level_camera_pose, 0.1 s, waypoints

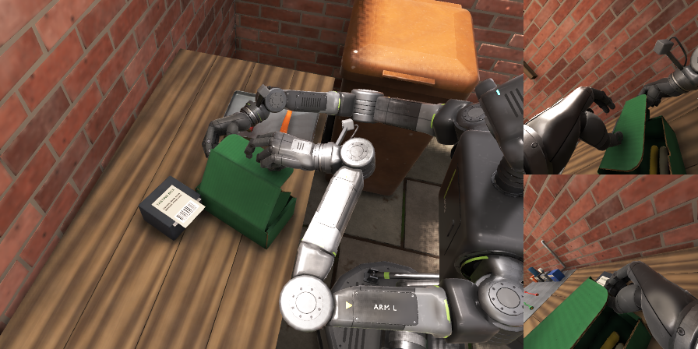R -92 794 643, -20 40 -90, -98 -9 18, 3, tips 15 38 125, 24 57 126, 6 55 126, -10 40 66, -21 39 59. L 24 709 570, -60 79 16, 76 62 -20, 47, tips 15 -16 124, 24 -78 125, 6 -78 125, -10 -40 66, -22 -39 60. Base. Camera 935, 3 80 60, 100 -3 0
R477698411480540410402491518003t500500500i500500500m500500500r500500500l500500500 L506677393440579516576562480047t500500500i500500500m500500500r500500500l500500500 B500500500

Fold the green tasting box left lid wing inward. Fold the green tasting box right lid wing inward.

R477699411479540411402492519000t501510496i498495498m500496498r500500498 L506679393440579516576562480048t500502500i500499500l500501499
